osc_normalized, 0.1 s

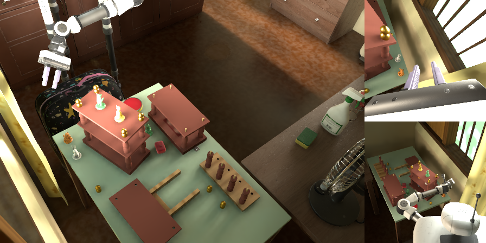R 811 -102 300, 78 -34 -53, 11 -76 65, 30. Base. Camera 1823 144 1276, -59 18 -79, 23 97 5

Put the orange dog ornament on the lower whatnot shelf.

[-0.002, 0.007, -0.178, 0.142, 0.025, -0.029, -0.04, 0.000, 0.000, 0.000]
